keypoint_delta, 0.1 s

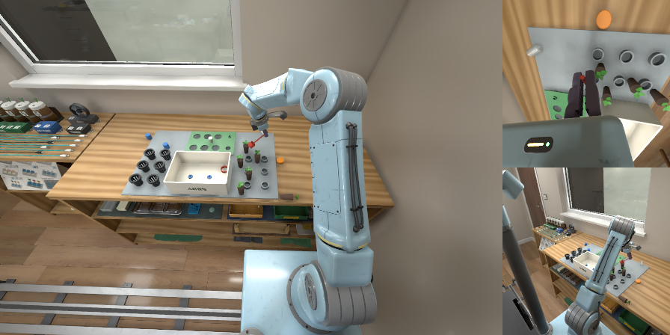R 63 518 613, 30 94 17, 23 10 -97, 5. Base. Camera 698, 0 78 63, 100 0 0

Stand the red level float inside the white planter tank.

R443497474532486506532485516
